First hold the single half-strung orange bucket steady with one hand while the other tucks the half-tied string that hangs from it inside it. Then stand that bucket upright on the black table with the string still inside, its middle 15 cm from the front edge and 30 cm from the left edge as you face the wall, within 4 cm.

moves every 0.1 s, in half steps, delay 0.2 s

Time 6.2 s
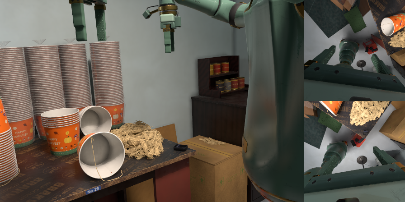C511 R515506522500600501519499598110e582477528 L465494418501600500518500598110e484452349

hold
R501504498 L500504500
R500518500e496522501 L500518500e501504498
R498534499e493544502 L500534500e499514497
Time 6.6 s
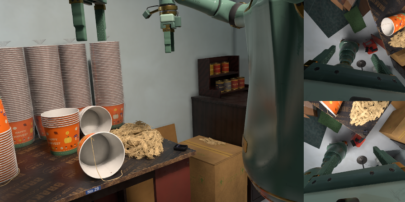C511 R515506522500600501519499598110e582477528 L465494418501600500518500598110e484452349

R498550499e493558502 L498548499e495528496
R498556499e495558503 L497556501e491536495
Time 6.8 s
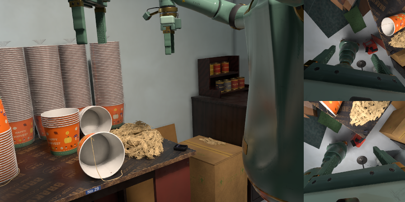C511 R515509522500600501519499598110e582478528 L465497418501600500518500598110e484452349

R500558500e497556501 L500558500501500498500e489540496
R501550498498500499500e497552501 L501548498e489538496
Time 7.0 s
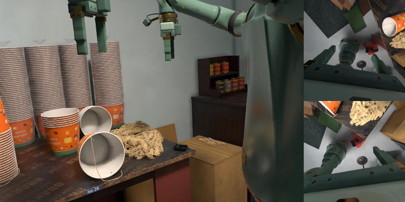C511 R514515522500600501519499598110e581484529 L464503418501600500519500598110e484455349

R501542498e496548501 L501540498e491534495
R500540500e497546501 L501540498e490532497
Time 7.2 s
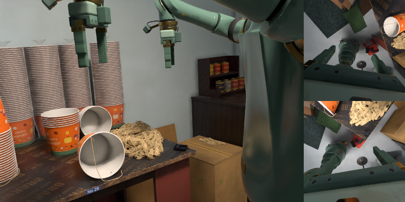C511 R514521522500600501519499598110e581490529 L464509418501600500518500598110e483460348

R502540501e499544502 L503538499e492528498
R503534499e500540500 L504534499e494524498
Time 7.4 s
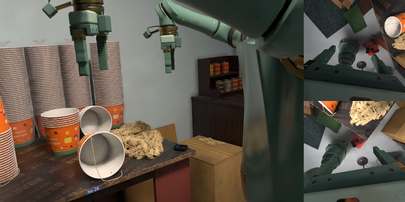C511 R514525522500600500519500598110e581496529 L464513418501600500518499598110e482463348

R505524497e497536501 L504522499499500502500e497518497
Re497524501 Le501508498
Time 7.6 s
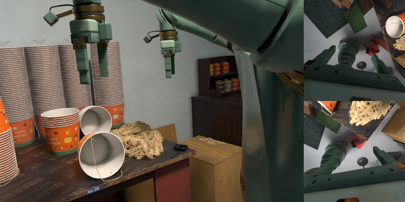C511 R514530522500600500519500598110e581500529 L464517418501600500518500598110e481466347

Re497510501 L503498499
Re503500499
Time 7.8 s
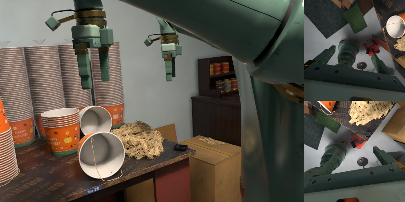C511 R515532522500600500519500598110e581504529 L465519418501600500519500598110e480468347

Re500498500
R500500500e500500500
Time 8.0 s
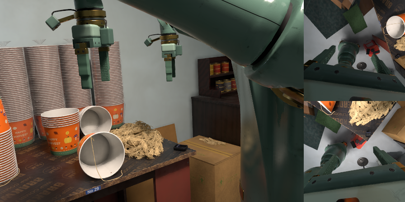C511 R515532522500600500519500598110e580506529 L465519418501600500518500598110e481468347

hold
hold
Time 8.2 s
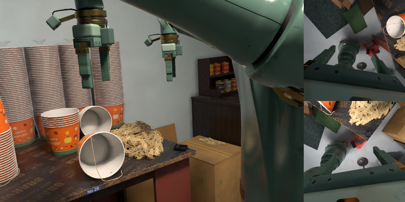C511 R515532522500600500519500598110e580505529 L465519418501600500518500598110e481468347

R488514492504506508460
R474532483506512513460
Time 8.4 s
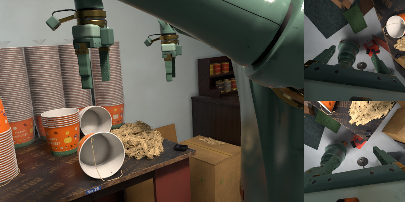C511 R515532522500600500519500598110e580505529 L465519418501600500518500598110e480468347

R459550476509518518460
R450560473512522523474
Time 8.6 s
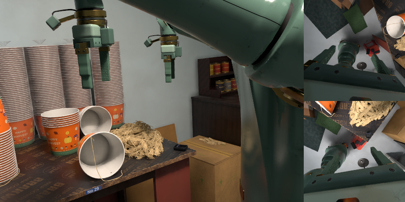C511 R513534521497600502522499598080e580506529 L465519418501600500518500598110e481468347

R446562472513522525500
R446562470513522525500
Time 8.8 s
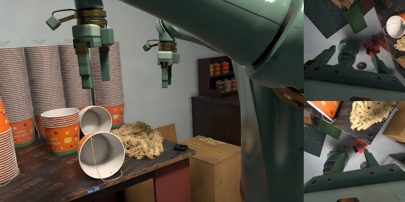C511 R508539519492599506529497596044e580506529 L465519418501600500518500598110e481468347

R447562468511524525500
R449562469511524525500
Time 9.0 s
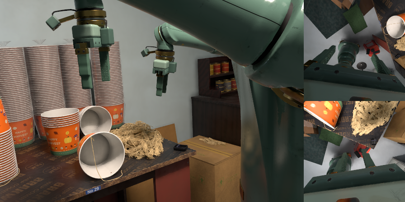C511 R503546516484598512537495593044e579506529 L465519418501600500518500598110e480468347

R448562471511524525500
R448562471513524525500
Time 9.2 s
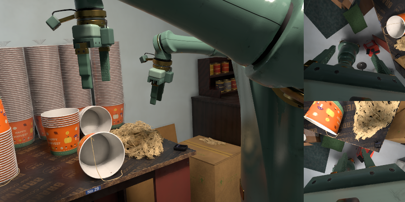C511 R497553513477596518546494589044e577506530 L465519418501600500518500598110e481468347

R448562471513522525500
R448562471511522525500e426498495
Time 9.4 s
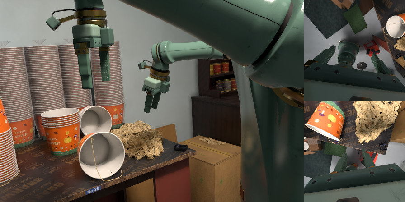C511 R491559510472593525554494584044e572506530 L465519418501600500518500598110e481468347

R448562471511524525500
R450558472511524525500
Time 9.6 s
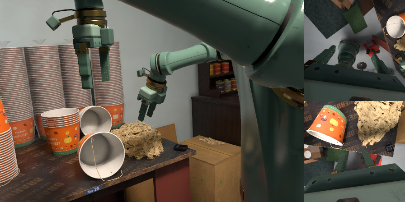C511 R486566507466589532561495579044e565506530 L465519418501600500518500598110e481468347

R457556471512520523500
R462548475510518522500
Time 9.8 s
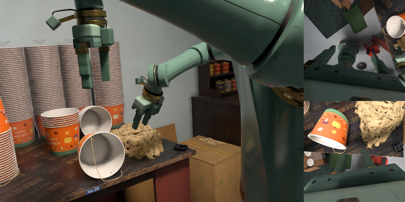C511 R480572505462584539568497573044e556506529 L465519418501600500518500598110e481468347

R469540480507516517500
R474530483506512513500
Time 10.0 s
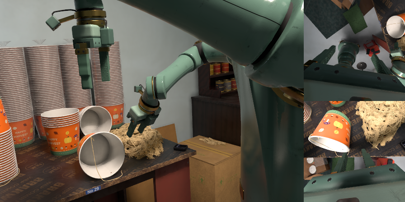C511 R476578502459579545573500568044e547508527 L465519418501600500518500598110e480468347

R484518491504506508500
hold
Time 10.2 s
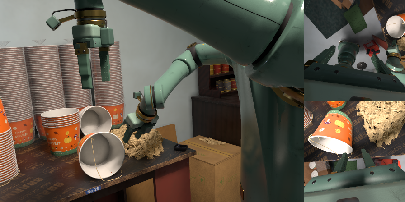C511 R472582500457576549577502564044e540511524 L465519418501600500518500598110e481468347

hold
R503498499
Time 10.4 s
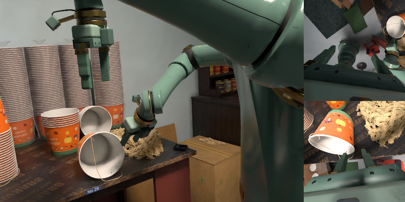C511 R471583499456574551578503563044e536512522 L465519418501600500518500598110e480468347

R500502500
R488514511
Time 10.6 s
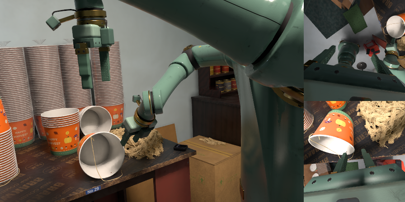C511 R471583499456574551578503563044e536512522 L465519418501600500518500598110e481468347

R479530521
R473536525e487508494
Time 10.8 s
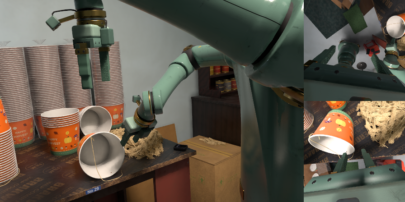C511 R471584499456574551578503563044e536513522 L465519418501600500518500598110e480468347

R471536524
R474532521
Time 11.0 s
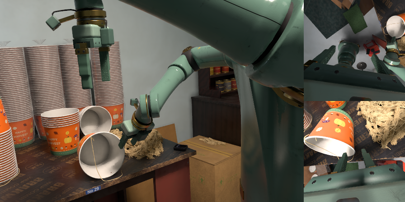C511 R468588502456574551578503563044e536514522 L465519418501600500518500598110e480468347

R479528519
R482524515
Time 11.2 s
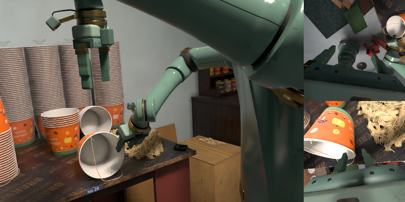C511 R465591505456574551578503563044e534515521 L465519418501600500518500598110e480469347

R486518512
R491510508
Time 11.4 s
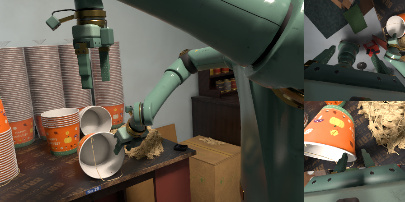C511 R463594507456574551578503563044e533516520 L465519418501600500518500598110e480469347

hold
hold
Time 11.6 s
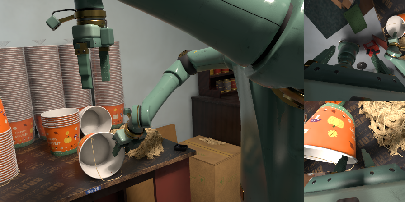C511 R461596508456574551578503563044e532517520 L465519418501600500518500598110e481469347

R503498499499500502500
hold
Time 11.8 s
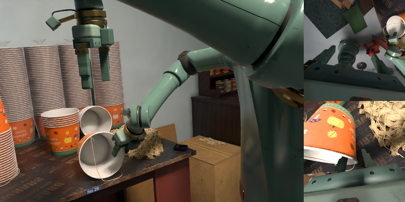C511 R461597508456574551578503563044e532517520 L465519418501600500518500598110e480469347

hold
R500498500500500500460 L500508500505506504460
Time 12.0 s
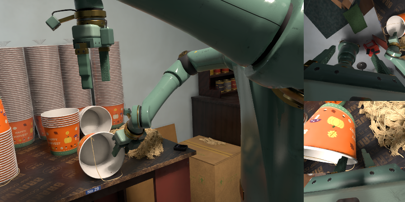C511 R461597508456574550578504563044e532517520 L465519418501600500518500598110e480469347

R500498500500500500460 L497520501510512509460
R500498500500500500465 L493532502513518512460
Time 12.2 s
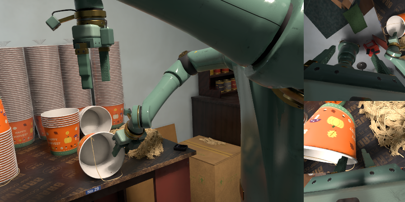C511 R461597508455574550578504563044e532517520 L465519418500600500519500598110e480469347

L493540502517522514476
L495542503518526516500
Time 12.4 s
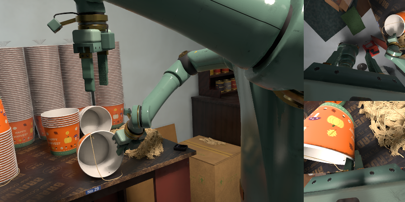C511 R461596508455574550578504563005e532517520 L464522418497600504524496597059e479470345

L495540503518526516500
L494538504518524516500
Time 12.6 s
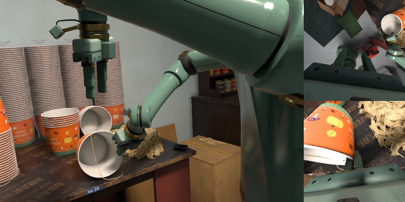C511 R461597508456574550578504563005e532517520 L463526418492599511533492594046e477474341

R503498499 L494540504518524516500
R504486495495500496500 L494540504518524516500
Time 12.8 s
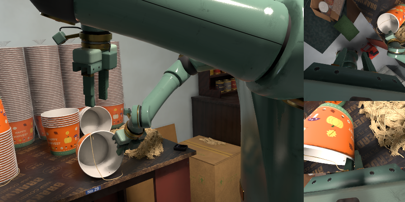C511 R461596508456574550578504563005e532517520 L463531419488598518542488590046e474478337

R504472489487500494500 L497540503518524516500
R506454481478500491500 L497540503518526516500
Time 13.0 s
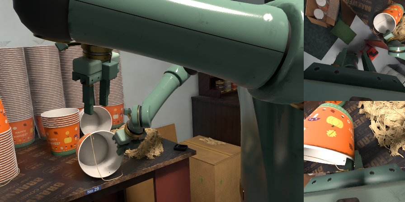C511 R461596508456574550578504563005e532517520 L462535420484595526551486585046e472484333

R510444474473500487500e521462513 L497540503518526516500
R512444468469502486500e518462510 L497540503518524516500
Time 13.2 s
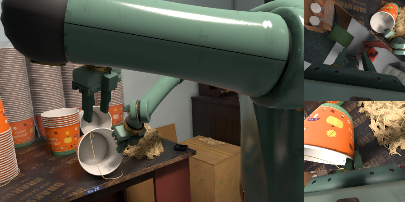C511 R462593507458579545578505563005e534515521 L461539420481592534559483579046e471489330

R513450464468506488500e515470507 L497538503518524516500
R516462457470510490500e511478506 L499538504518524516500
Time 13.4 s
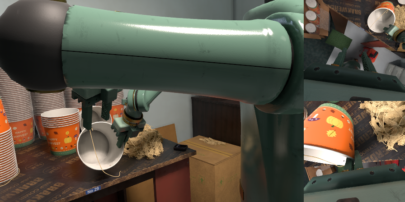C511 R463587504462585537578508562005e536512522 L461543420479589542567482572046e470496326

R520470452470512490500e504482501 L499538504518524516500
R518476449470514490500 L497538501518524516500
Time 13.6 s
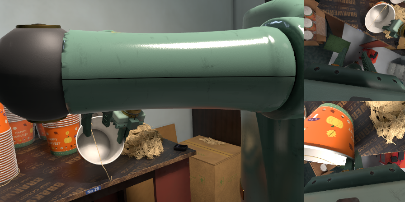C511 R464582500466590528580512559005e538508523 L461547421478584549574482564046e470502322

R518478449470514490500 L497538501518526516500
R519478447471514491500 L499540502518526516500
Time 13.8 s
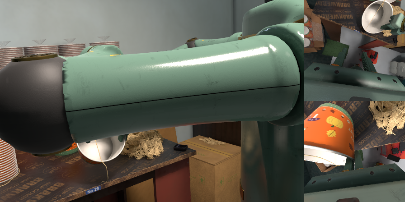C511 R466579495470594519583516553005e539506524 L460552421478580556581482556046e470509319

R519476447471514493500 L499538504518524516500
R519476447469516492500 L499538504518524516500
